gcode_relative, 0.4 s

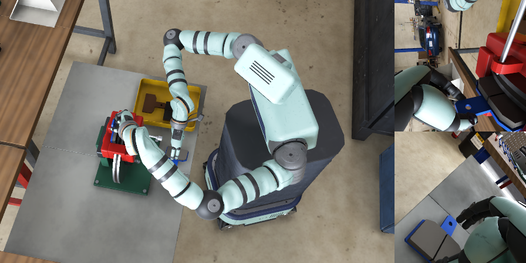R 426 -13 50, 2 3 -100, 45 89 4, 58, tips 13 4 105, 18 75 105, 4 75 105. L 642 -26 336, 60 -29 -75, 39 92 -5, 11, tips 12 -23 105, 12 -56 105, 5 -38 53. Base. Camera 622 639 1628, -17 -41 -90, -97 24 7

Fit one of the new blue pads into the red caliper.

T1 G91 G1 X0.0 Y0.0 Z0.0 A0.0 B0.0 C0.0 S58.3
T2 G91 G1 X-0.5 Y-1.5 Z-18.3 A1.0 B-0.5 C0.2 S0.0
